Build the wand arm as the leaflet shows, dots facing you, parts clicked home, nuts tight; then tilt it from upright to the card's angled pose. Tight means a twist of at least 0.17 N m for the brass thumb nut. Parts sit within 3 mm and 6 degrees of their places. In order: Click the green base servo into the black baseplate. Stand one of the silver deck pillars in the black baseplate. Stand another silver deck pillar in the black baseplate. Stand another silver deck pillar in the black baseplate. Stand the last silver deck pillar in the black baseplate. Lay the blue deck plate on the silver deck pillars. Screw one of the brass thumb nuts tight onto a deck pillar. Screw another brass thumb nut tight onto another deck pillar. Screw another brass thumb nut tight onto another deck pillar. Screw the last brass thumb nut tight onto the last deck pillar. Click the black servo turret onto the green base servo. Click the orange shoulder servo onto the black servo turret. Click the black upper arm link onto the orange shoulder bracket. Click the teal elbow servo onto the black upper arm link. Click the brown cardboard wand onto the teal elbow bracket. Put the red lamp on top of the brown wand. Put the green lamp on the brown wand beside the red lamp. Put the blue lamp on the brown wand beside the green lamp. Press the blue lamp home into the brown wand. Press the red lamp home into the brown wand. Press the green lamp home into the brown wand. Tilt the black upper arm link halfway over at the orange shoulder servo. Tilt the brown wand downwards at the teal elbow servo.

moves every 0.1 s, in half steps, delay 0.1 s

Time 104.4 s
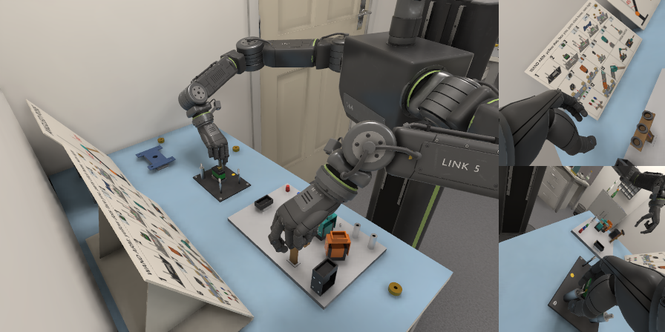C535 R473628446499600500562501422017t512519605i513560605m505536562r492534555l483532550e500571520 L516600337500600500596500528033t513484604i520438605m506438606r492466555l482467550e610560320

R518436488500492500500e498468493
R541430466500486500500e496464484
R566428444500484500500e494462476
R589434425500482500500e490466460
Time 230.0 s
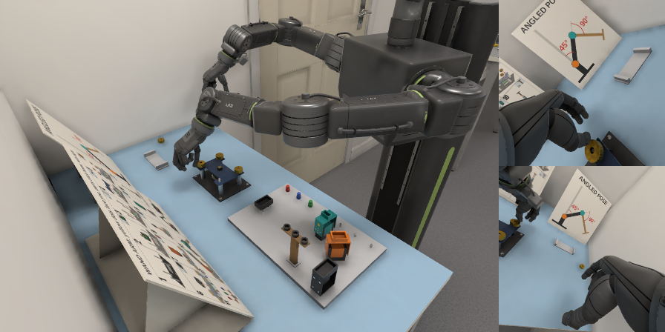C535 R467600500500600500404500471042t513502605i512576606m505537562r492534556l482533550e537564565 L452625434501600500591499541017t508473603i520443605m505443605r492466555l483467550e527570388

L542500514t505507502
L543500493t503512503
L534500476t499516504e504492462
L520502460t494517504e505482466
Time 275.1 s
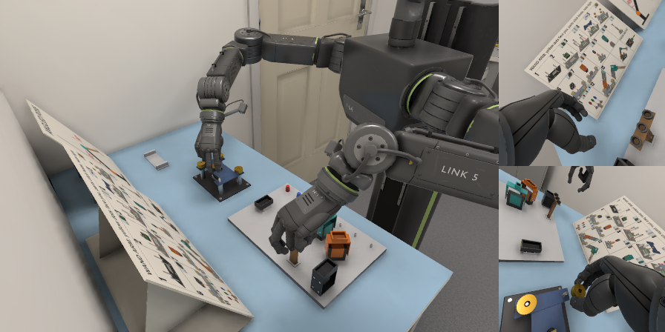C535 R474617418500600500487500401017t513525604i520554605m505554605r491536547l482535543e498562512 L516601337500600500596500529032t513483605i520438605m505438605r491466556l482467550e610566320

R504520499
R501514502
hold
R501502502
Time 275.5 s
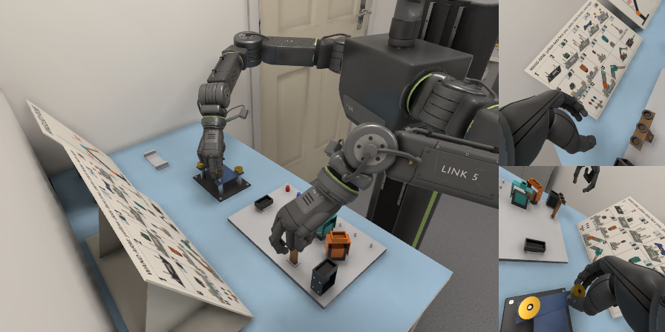C535 R475620417500600500489500401017t513525605i520554605m506554605r491536547l482535543e498565510 L516601337500600500596500529032t513483605i520438605m505438605r491466556l482467550e610566320

hold
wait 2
R501500504501498498500
R499502504
R499506504
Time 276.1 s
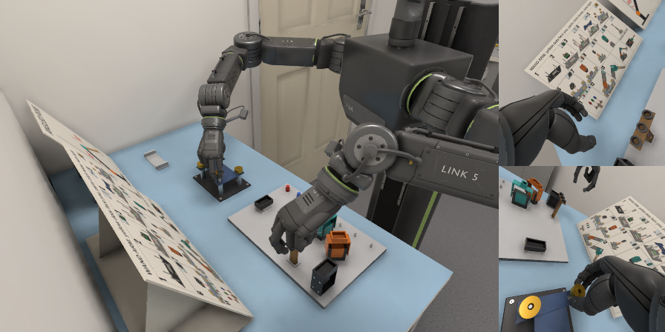C535 R475620417500600500489500401017t513525605i520554605m506554605r491536547l482535543e498565510 L516601337500600500596500529032t513483605i520438605m505438605r491466556l482467550e610566320

R501510504
R501514502
R501516502
R501516502
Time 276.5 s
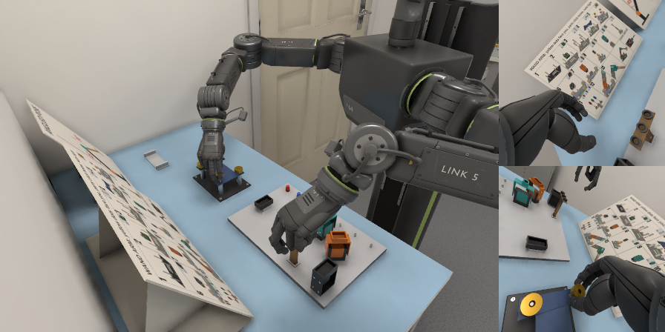C535 R475622417501600500489500401017t513525605i520554605m506554605r491536547l482535543e498566510 L516601337500600500596500529032t513483605i520438605m505438605r491466556l482467550e610566320

R501514502500506500500t502514495e499498496
R501510502502540501500
R503504503502578501500e501464496
R503502503502614501500
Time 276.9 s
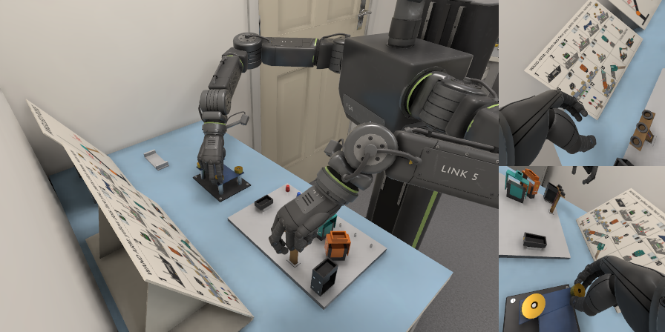C535 R475625417501600501479501402017t513525604i521554605m506554605r491536547l482535543e497566510 L516601337500600500596500529032t513483605i520438605m505438605r491466556l482467550e610566320

R501500502499632502500
R500498500499644502500t502512497i498491497e494492440
R500498500499646504500e496482412
R500498500499618504500e499474415
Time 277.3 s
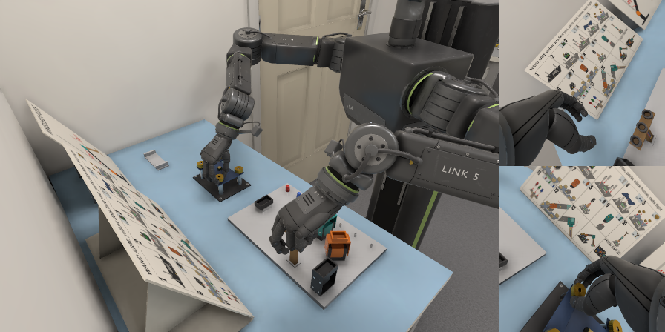C535 R475625417503600501420503440017t513525604i521554605m506555605r491536547l482535543e497562506 L516601337500600500596500529032t513483605i520438605m505438605r491466556l482467550e610565320

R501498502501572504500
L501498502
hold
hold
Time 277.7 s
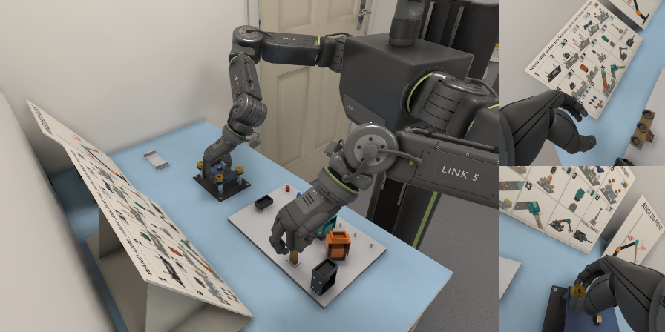C535 R475625417501600500403501478017t513524605i520553605m506554605r491536547l482535543e497558496 L516601337500600500596500529032t513483605i520438605m505438605r491466556l482467550e610565320

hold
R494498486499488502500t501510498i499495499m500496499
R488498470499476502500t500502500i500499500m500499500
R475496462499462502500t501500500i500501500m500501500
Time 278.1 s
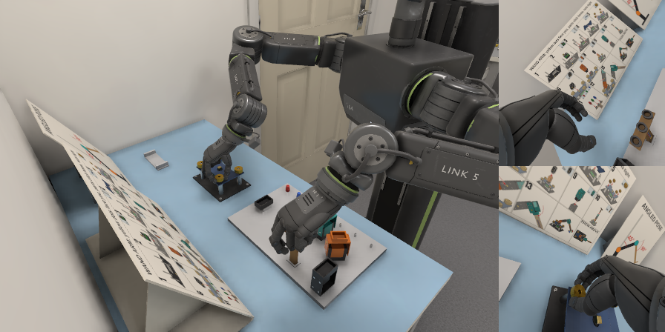C535 R474625416501600501403501475018t512522605i520552605m506553605r491536547l482535543e497558495 L516601337500600500596500529032t513483605i520438605m505438605r491466556l482467550e610565320

R464498467498456501500t502501499i501504500m500502500
R457500490498452501500i500504500m500503500
R461500514498450501500e499502539
R483498533498448501500
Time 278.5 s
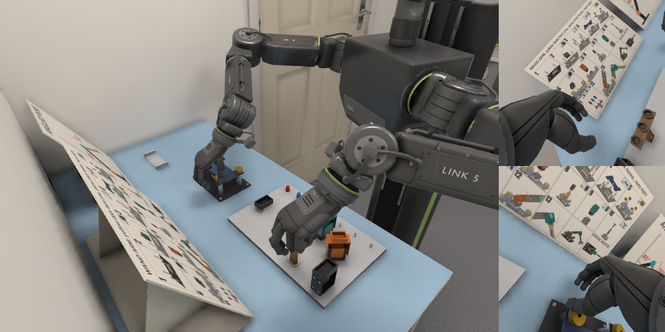C535 R469625411500600500412501453022t518520605i520555605m506555605r491536547l482535543e497560495 L516601337500600500596500529032t513483605i520438605m505438605r491466556l482467550e610565320

R505498541499448502500t493500500
R528500535500448500500t492496501
R544500523500448500500t492490502
R550500499498448499500t497486503
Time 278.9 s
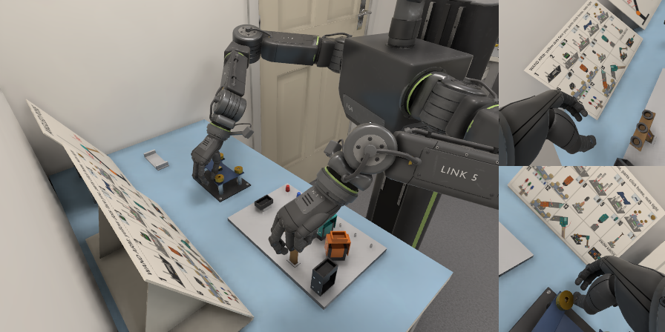C535 R469624416500600501428500430012t511531602i520556605m506556605r491536547l482535543e497559504 L516601337500600500596500529032t513483605i520438605m505438605r491466556l482467550e610566320

R545500479498446499500t501487502
R531498463498448499500t505491501
R510500457500448500500t505497500
R488498461498450499500t504501500
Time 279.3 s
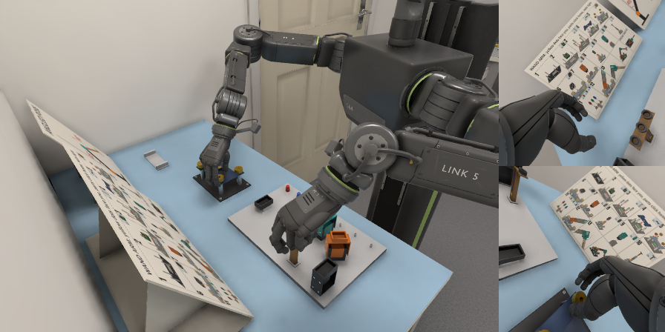C535 R476625413500600500452500412029t510514605i520556605m506556605r491536547l482535543e497559506 L516601337500600500596500529032t513483605i520438605m505438605r491466556l482467550e610566320

R475500472498450499500t503505500
R468498495498450499500t500510500
R470500519500452500500t495513499
R481500538500464500500t492512499e501522525
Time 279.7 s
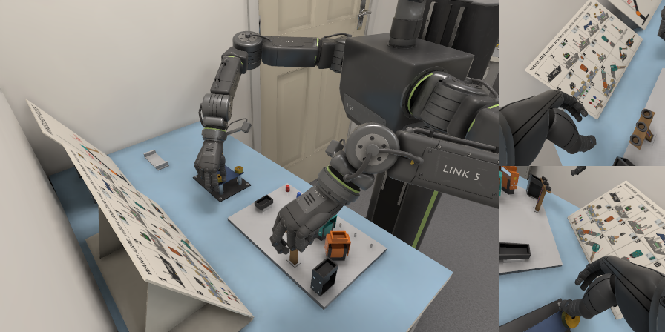C535 R473624409500600500478501403029t526514605i520556605m506556605r491536547l482535543e497563501 L517601337500600500596500529032t513483605i520438605m505438605r491466556l482467550e610566320

R493500548t486507500
R512500545t485496502
R530502533t485488503
R535500514500500500500t485479505
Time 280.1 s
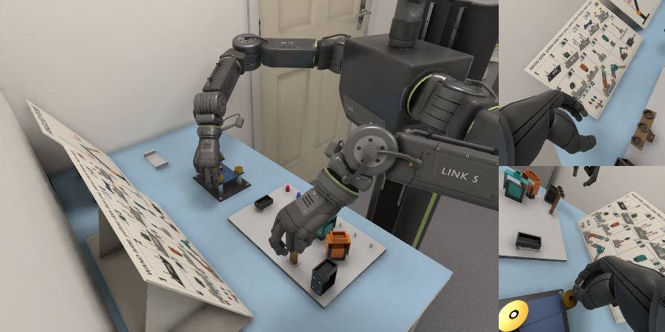C535 R473625413500600500490500401001t518542598i520556605m506556605r491536547l482535543e497566506 L516601336500600500596500529032t513483605i520438605m505438605r491466556l482467550e610566320

R534498497t488472506
R522498481t491466507
R506500471t495463506
R487500473t499463505
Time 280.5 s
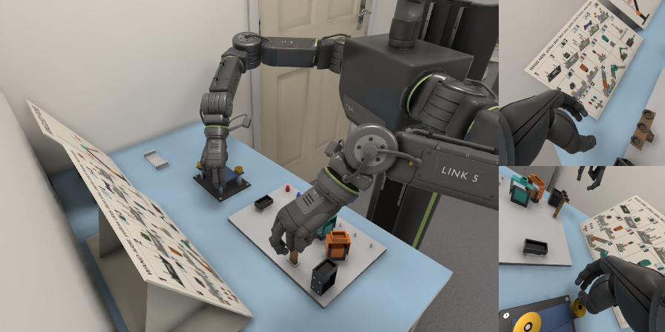C535 R477624411500600500490500401008t506536600i520556605m506556605r491536547l482535543e497564506 L516601337500600500596500529032t513483605i520438605m505438605r491466556l482467550e610566320

R469504483t503466503
R460506508t505470502
R463506529t503474500
R478508548t499477500e503504534
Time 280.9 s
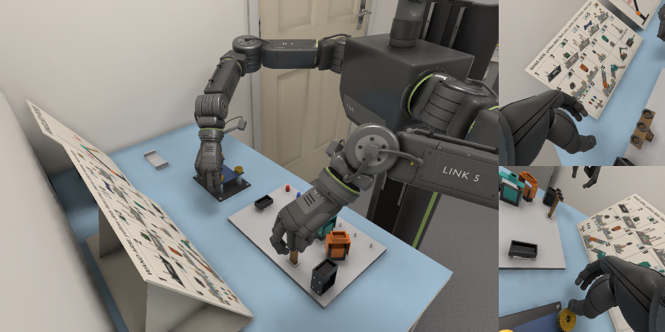C535 R473624408500600500490500400023t515520604i520556605m506556605r491536547l482535543e496566501 L516601337500600500596500529032t513483605i520438605m505438605r491466556l482467550e610566320

R495508557t494475500e503498540
R516506552t492470501
R532506540t495464501
R540502511t502482499
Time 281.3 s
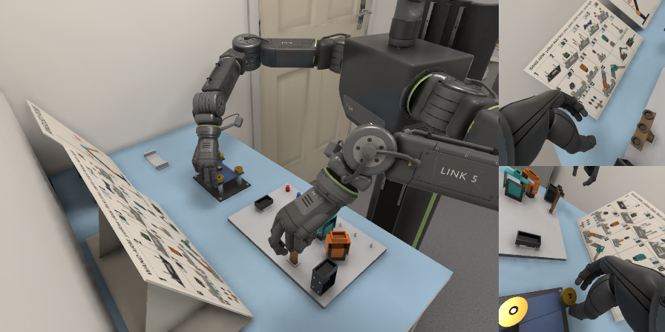C535 R472625415500600500489500401037t510506605i520556605m506556605r491536547l482535543e497566506 L516601337500600500596500529032t513483605i520438605m505438605r491466556l482467550e610566320

R536500483t502513500m500501500r500499504l500500502
R522500465t502522501i500501501r500499503l500499503
R505500460t502521500r500498506l501498505
R484498467r500500503l500499503
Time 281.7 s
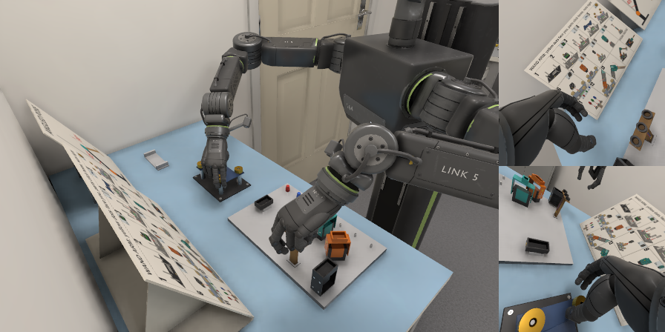C535 R477625412500600500489500401032t512512605i520556605m506556605r491535550l482534545e497565507 L516601337500600500596500529032t513483605i520438605m505438605r491466556l482467550e610566320

R467498476t499512499r500500503
R459498499t496512499m500500501r500500502l500500501
R461500522t492510499e500504506
R478500542t490504499e502500530
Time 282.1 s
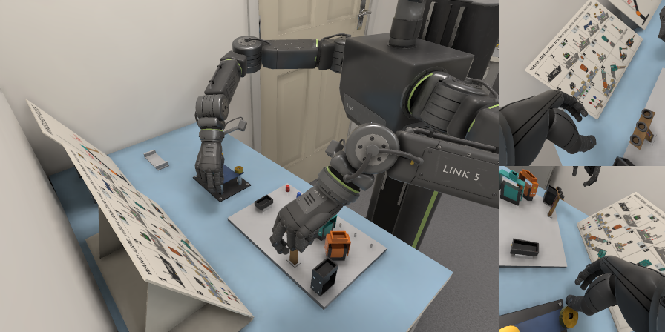C535 R473625408501600500489500401019t518525604i520557606m506557605r492534554l482534548e497566501 L516601337500600500596500529032t513483605i520438605m505438605r491466556l482467550e610566320

R497500549t492498500l501500501
R520500541t494493501
R534502526t498490502
R540500505t502488502
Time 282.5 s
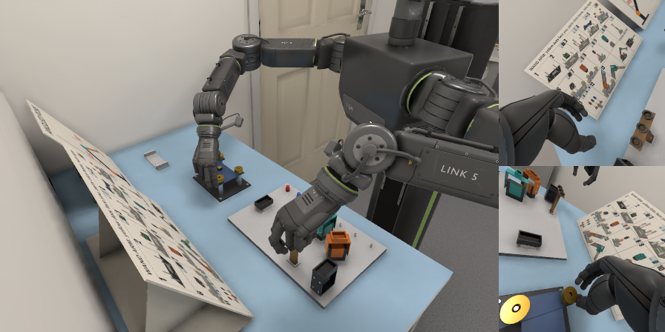C535 R472625415500600500489500401014t506530602i520557606m506557606r492534555l482533549e497566506 L516601337500600500596500529032t513483605i520438605m505438605r491466556l482467550e610565320

R539500488t506490502
R529500485t510496502
Rt512502501
Rt509506500
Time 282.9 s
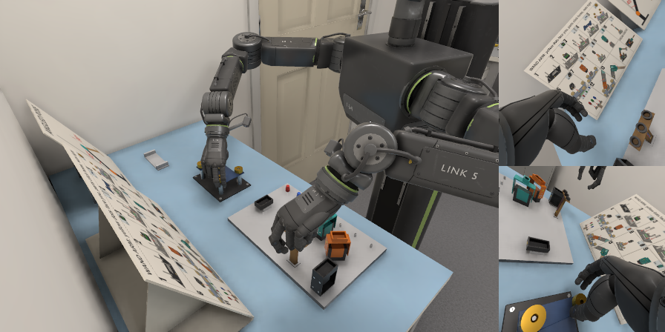C535 R477625414500600500490500401031t509514605i520557606m506557606r492534555l482533549e497565507 L516601337500600500596500529032t513483605i520438605m505438605r491466556l482467550e610565320

Rt505506499
Rt501505500
Rt498503500r500500501l500499501
hold
R502498499t497501500
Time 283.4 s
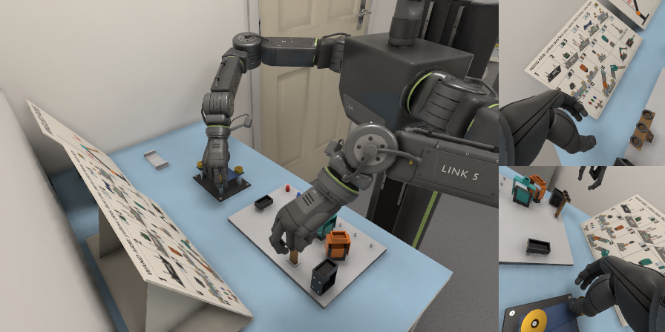C535 R478625413500600500490500401023t515521605i520557606m506557606r492534555l482533549e497565507 L516601337500600500596500529032t513483605i520438605m505438605r491466556l482467550e610565320

R497498487
R493500473
R478500469t497502499
R465500476
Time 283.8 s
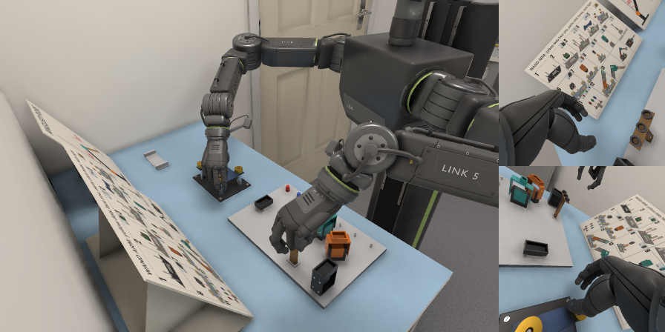C535 R477625411501600500489500401026t515519605i520557606m506557606r492534555l482532550e497565505 L516601337500600500596500529032t513483605i520438605m505438605r491466556l482467550e610565320

R459500499t494504499
R462500525t491502499e501506511
R479500544t492499500
R499500548t494495500
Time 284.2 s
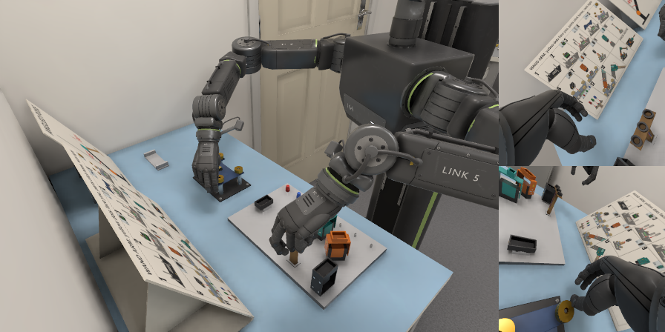C535 R471625410501600500489500401017t512528603i520557606m506557606r492534555l482532550e496567502 L516601337500600500596500529032t513483605i520438605m505438605r491466556l482467550e610565320

R520500539t497493501
R535500524t500494501
R539498503t503495501
R535498485t505498501
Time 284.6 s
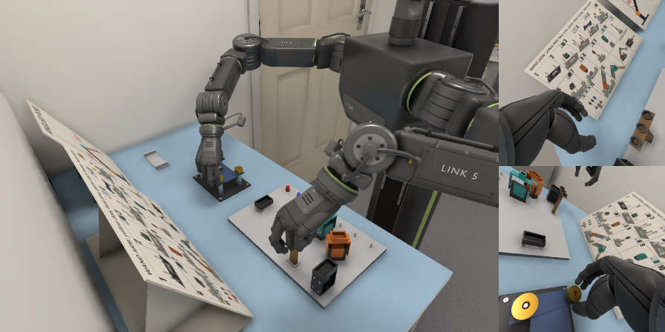C535 R474625416500600500489500401024t506520604i520557606m506557606r492534555l482532550e497566508 L516601337500600500596500529032t513483605i520438605m505438605r491466556l482467550e610565320

R523498469t506501501
R507500460t506504500
R486500461t505508499
R466500472t502512499e498510464
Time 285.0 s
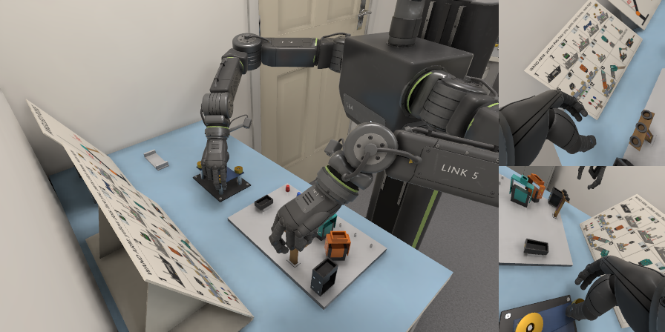C535 R477625411500600500489500401032t514512606i520557606m506557606r492534555l482532550e497565505 L516601337500600500596500529032t513483605i520438605m505438605r491466556l482467550e610565320

R459500497t498513498e499508483
R461500522t494510499
R478500540t492504499
R495500546t491498500
